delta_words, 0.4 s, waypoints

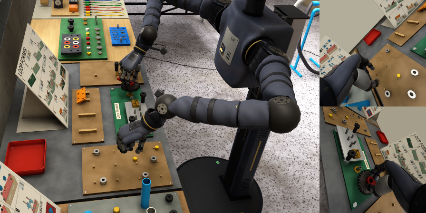R -67 814 1243, -9 99 5, -61 -1 -79, 21, tips 17 28 124, 23 64 125, 6 63 125, -10 43 56, -22 42 51. L -36 779 785, 1 100 0, 100 -1 2, 19, tips 15 -23 124, 15 -71 126, 6 -44 74, -10 -41 66, -22 -39 60. Base. Camera 890, 5 60 80, 100 -8 0

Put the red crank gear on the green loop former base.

R right 1 down 4 ccw 1 close 15t501530488i497482494m499486493r500499500l500500500 L right 0 close 1t500500500i500500500m500500500r500500500l500500500 B500500500
